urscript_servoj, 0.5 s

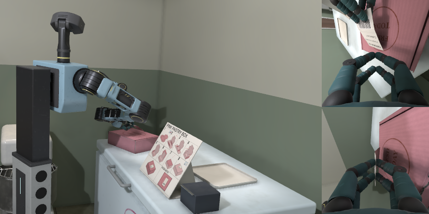R joints 60 23 -104 114 -15 -95 -78, 483 -19 141, 94 0 -34, -34 -1 -94, 0, tips 19 -5 131, 19 6 131, -19 5 131, -19 -7 130. L joints 85 30 -102 65 136 -53 -74, 582 48 156, 2 -70 -71, -2 71 -70, 0, tips 18 6 130, 19 -7 130, -19 -5 130, -19 8 130. Torso joints 801. Base. Camera -828 -1597 612, 69 70 -17, 72 -69 6
servoj([1.0469, 0.3942, -1.8183, 1.9960, -0.2680, -1.6524, -1.3641]) # right
rq_move(255) # right
set_thumb([0.019, -0.005, 0.131]) # right
set_index([0.019, 0.006, 0.131]) # right
set_middle([-0.019, 0.005, 0.131]) # right
set_ring([-0.019, -0.007, 0.130]) # right
servoj([1.4770, 0.5216, -1.7838, 1.1358, 2.3806, -0.9293, -1.2880]) # left
rq_move(255) # left
set_thumb([0.018, 0.006, 0.130]) # left
set_index([0.019, -0.007, 0.130]) # left
set_middle([-0.019, -0.005, 0.130]) # left
set_ring([-0.019, 0.008, 0.130]) # left
set_torso([0.801])
set_base([0.000, 0.000, 0.0000])

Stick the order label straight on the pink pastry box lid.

servoj([1.0275, 0.4031, -1.7672, 1.9894, -0.1224, -1.6036, -1.4004]) # right
set_thumb([0.019, 0.006, 0.125]) # right
set_index([0.019, -0.010, 0.123]) # right
set_middle([-0.019, -0.010, 0.123]) # right
set_ring([-0.019, 0.007, 0.123]) # right
servoj([1.3258, 0.3177, -1.7347, 0.9728, 2.4066, -0.7709, -1.3172]) # left
set_thumb([0.018, 0.004, 0.130]) # left
set_index([0.019, -0.004, 0.129]) # left
set_middle([-0.019, -0.001, 0.129]) # left
set_ring([-0.019, 0.005, 0.129]) # left
set_base([0.000, 0.000, 0.0001])
